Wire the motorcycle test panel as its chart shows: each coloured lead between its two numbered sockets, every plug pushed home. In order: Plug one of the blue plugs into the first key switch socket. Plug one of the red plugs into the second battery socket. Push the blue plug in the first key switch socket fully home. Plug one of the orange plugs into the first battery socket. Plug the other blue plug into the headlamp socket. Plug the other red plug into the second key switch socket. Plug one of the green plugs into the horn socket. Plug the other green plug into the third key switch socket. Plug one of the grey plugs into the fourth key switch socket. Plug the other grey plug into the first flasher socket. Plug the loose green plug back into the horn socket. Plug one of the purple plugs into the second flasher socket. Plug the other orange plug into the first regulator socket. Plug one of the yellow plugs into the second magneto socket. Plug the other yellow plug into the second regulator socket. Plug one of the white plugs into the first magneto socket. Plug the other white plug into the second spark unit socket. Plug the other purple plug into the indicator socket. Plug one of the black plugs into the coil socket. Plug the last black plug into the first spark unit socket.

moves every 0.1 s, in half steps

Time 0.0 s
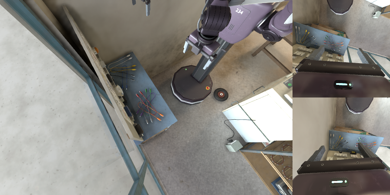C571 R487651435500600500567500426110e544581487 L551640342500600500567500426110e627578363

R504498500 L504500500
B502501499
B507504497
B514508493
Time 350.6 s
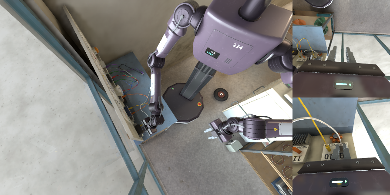C571 R485757271457587475550500413011e508687372 L582714263474596487546500411030e672638265

R485496493503512492500
R484494495504504488500
R482494497503494490500
R482496497499490494500
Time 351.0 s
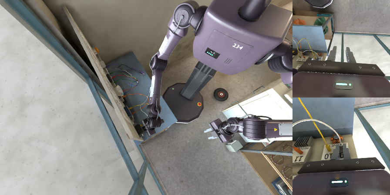C571 R485757271465592482547501412011e512688369 L582714263474596487546500411030e672638265

R482498497494494505500
R482498497492498514500
R484498495493500512500
hold
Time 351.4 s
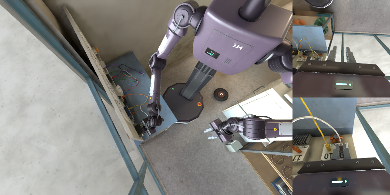C571 R485757271462590479550501413011e510688371 L582714263474596487546500411030e672638265

hold
R493498500
R501498506
R502496507
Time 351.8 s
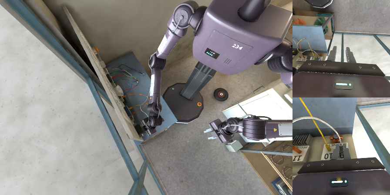C571 R485757271461589478549501413011e510688372 L582714262474596487546500411030e672638265

R502496507
hold
hold
R502496507500500500513
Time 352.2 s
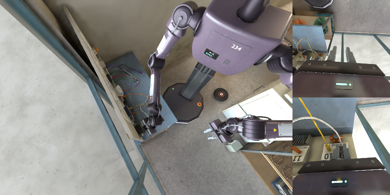C571 R485757271460589477550500413011e509688373 L581714262474596487546500411030e673638266

hold
hold
hold
R502496504
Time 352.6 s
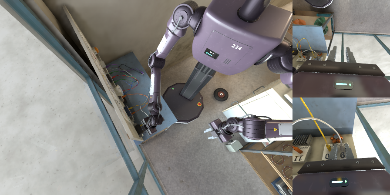C571 R485757272461589477550500413024e510688373 L582714263474596487546500411030e673638266

R512482507
R525464520500504500511
R534456551502518494500
R536458581505532486500
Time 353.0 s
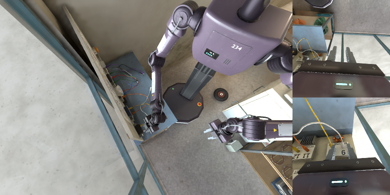C571 R489752275460589479547500412035e511690378 L581714262474596487546500411030e672638266

R529474600506546482500
R519490610506556482500
R512502615504560485500
R510508619501562488500
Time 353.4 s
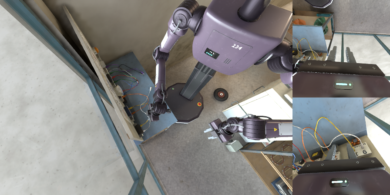C571 R495747300468595497507499400035e518694392 L582714263474596487546500411030e672638266

R507516622501562496500
R505520625502562501500
R504524626502564507500
R504526622505562509500
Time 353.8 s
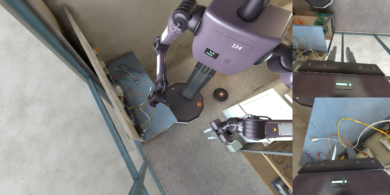C571 R496751326471595512460499408035e518692410 L581714263474596487546500411030e672638266

R505528615507560508500e497482556
R505528605507560508500e506486545
R505528592508562509500e506492528
R505528575510562507500
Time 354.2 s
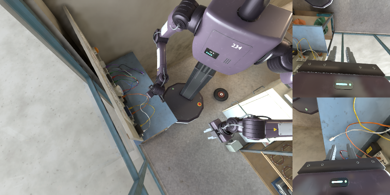C571 R497756347474593527427499431035e519689420 L581714263474596487546500411030e672638266

R507528553511560506500
R508530536511556506500
R506542525510546503500
R504554521509534502500
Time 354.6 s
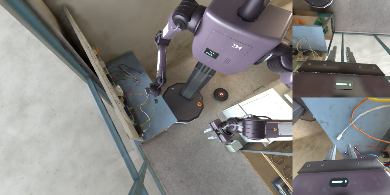C571 R499765358487588545404500473035e523691417 L581714263474596487546500411030e672638266

R502548514504518501500
R500534507500506500500
R501518506
hold
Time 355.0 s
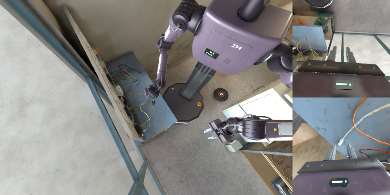C571 R499773360491587548402500482035e526693413 L581714263474596487546500411030e672638266

hold
hold
R496514512499494502500
R496530522499488502500
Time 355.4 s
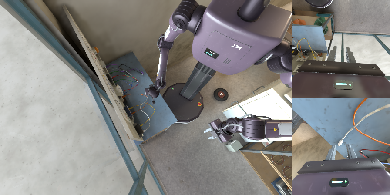C571 R499774360491588547402500481035e527693414 L581714263474596487546500411030e672638266

R498534519500492500500
R500528507
R500516503
R502506501500498500500
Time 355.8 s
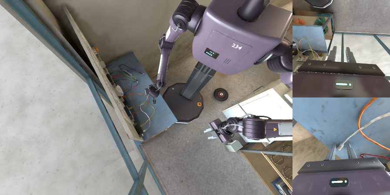C571 R498781363488588547403500476035e529694413 L581714263474596487546500411030e672638266

hold
R500500503500500500465
hold
hold
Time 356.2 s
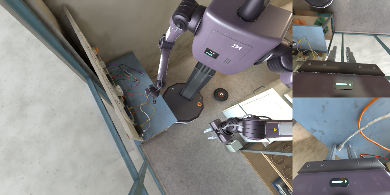C571 R498781363488587547403500476034e529694413 L581714263474596487546500411030e672638266

hold
hold
hold
hold
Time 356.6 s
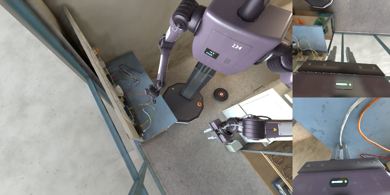C571 R499781363488587547403500476011e529694413 L581714263474596487546500411030e672638266

hold
hold
hold
R501476498
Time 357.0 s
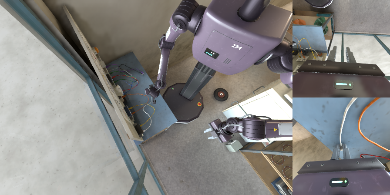C571 R499780363488587547403500476011e529694413 L581714263474596487546500411030e672638266

R499448494500496500500
R494432488500480500500
R487426480500464500500
R481438475498450499500
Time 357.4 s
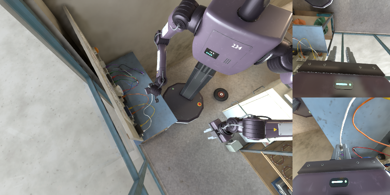C571 R497767360481588544408499462011e520690419 L581714263474596487546500411030e672638266

R478456473498442499500
R478464473498440499500
R478464470498438499500
R478464470498438499500
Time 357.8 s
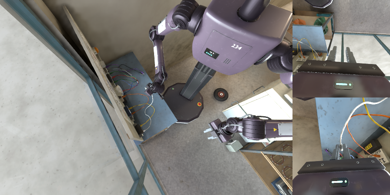C571 R492757353463588528439500421011e511684423 L581714263474596487546500411030e672638266

R478462470500440500500
R479462469500440500500
R481462465498438499500
R482460458500438497500
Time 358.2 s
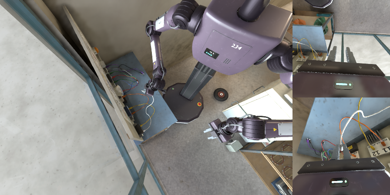C571 R487749345454589508482500402011e506679427 L581714263474596487546500411030e672638266

R481456450500440500500
R483452434499440502500
R485446418499440502500
R486444406499446504500
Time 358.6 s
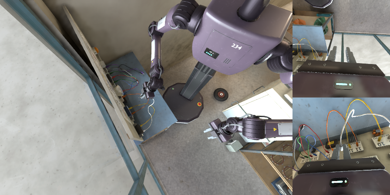C571 R483738329455588487527500404011e510681427 L581714263474596487546500411030e672638266

R484446402499452504500
R473460414498464503500
R466478433499478502500
R465492458499490502500
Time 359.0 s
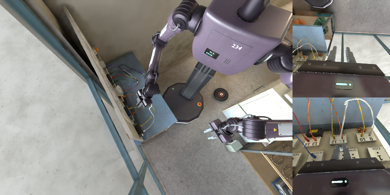C571 R478731312457587477548500413011e516690414 L581714262474596487546500411030e672638266

R470498480
R484500495
hold
hold
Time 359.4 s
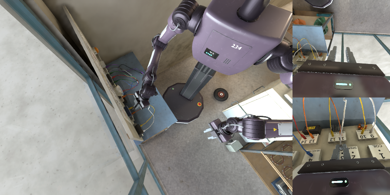C571 R473731309457587476549500413011e516691411 L581714263474596487546500411030e672638266

hold
R492498494494498511500e449476511
R483498489488498519500e410450522
R476498492492500514500
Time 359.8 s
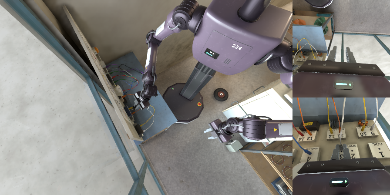C571 R471731307450582472550501413011e506686413 L581714262474596487546500411030e672638266

R478500493
R483500492
R488498493
R489496494
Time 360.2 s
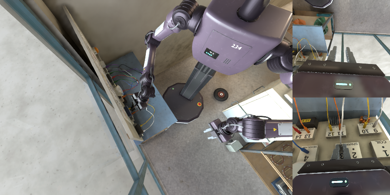C571 R468731306450582471550501413011e504685412 L581714263474596487546500411030e672638266

R488496493
R483496492497500500500
R480494490
R480496490
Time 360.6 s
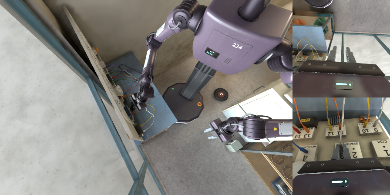C571 R466731305451582472550500413011e506687410 L582714263474596486546500411030e672638266

R479496489
R483496492
hold
hold
hold
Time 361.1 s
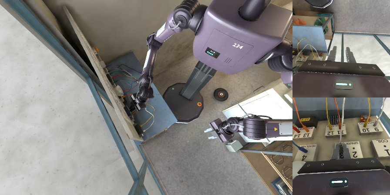C571 R466731305451583472550501413011e507687409 L582714263474596487546500411030e672638265

R482494491500500497500
R482492491503498492500
R482494491500494497500
R482496494492488507500
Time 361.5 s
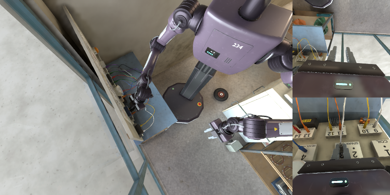C571 R466731305455586474552501414011e512691405 L582714263474596487546500411030e672638265

R480498493487490513500
R482498491487496517500
R483500489489506517500
R485500491490512513500
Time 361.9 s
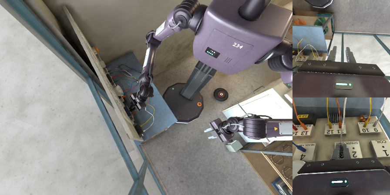C571 R465731305448580469553501415011e503685411 L582713263474596486546500411030e672638265

R485498491494516505500
R486498489498516496500
R486496489503510490500
R485494491504502488500
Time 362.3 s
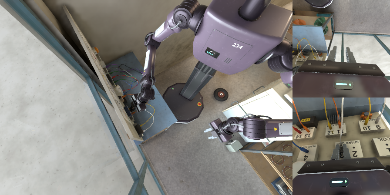C571 R466731304448582475545501411011e505687407 L582714263474596486546500411030e672638265

R483496492503494490500
R483496492499488494500
R483498492494490505500
R483498492489496514500
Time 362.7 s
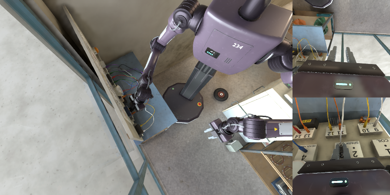C571 R465731304455586475549501413011e511690406 L582714263474596487546500411030e672638265

R485498493
hold
hold
R494498498
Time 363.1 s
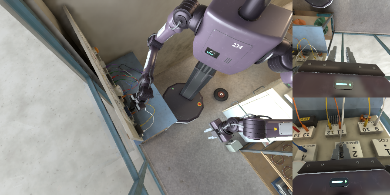C571 R465731304451583472550501413011e508688408 L582714263474596487546500411030e672638265

R503498502
R505498504
hold
hold
